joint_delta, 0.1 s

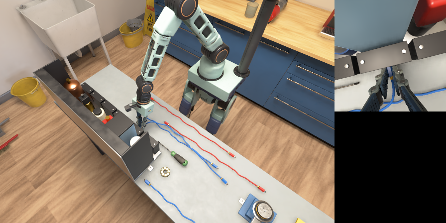R joints 19 31 3 121 11 14 -27, 493 -109 69, 25 1 -97, 1 -100 0, 13. Torso joints 431. Base. Camera 791 365 976, -42 -39 -82, -66 75 -2

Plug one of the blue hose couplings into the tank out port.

R497502497495499508502514 B500500500
